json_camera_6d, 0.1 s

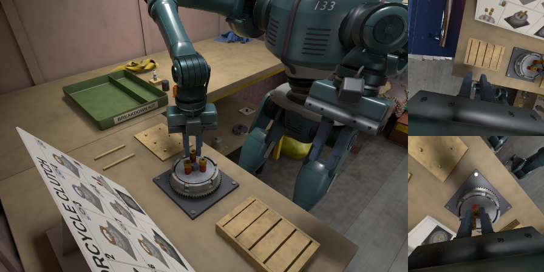R -28 36 663, 0 81 59, 99 -8 11, 17. L 204 38 450, -18 88 43, -67 -43 60, 18. Base. Camera 515, -1 -81 -58
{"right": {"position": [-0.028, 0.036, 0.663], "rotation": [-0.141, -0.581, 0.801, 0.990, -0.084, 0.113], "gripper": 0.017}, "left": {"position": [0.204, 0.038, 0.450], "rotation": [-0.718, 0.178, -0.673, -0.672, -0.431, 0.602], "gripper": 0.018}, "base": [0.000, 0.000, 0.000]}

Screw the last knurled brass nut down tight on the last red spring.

{"right": {"position": [-0.028, 0.037, 0.665], "rotation": [0.374, -0.544, 0.751, 0.927, 0.223, -0.301], "gripper": 0.000}, "left": {"position": [0.204, 0.038, 0.450], "rotation": [-0.718, 0.178, -0.673, -0.672, -0.431, 0.602], "gripper": 0.018}, "base": [0.000, 0.000, 0.000]}
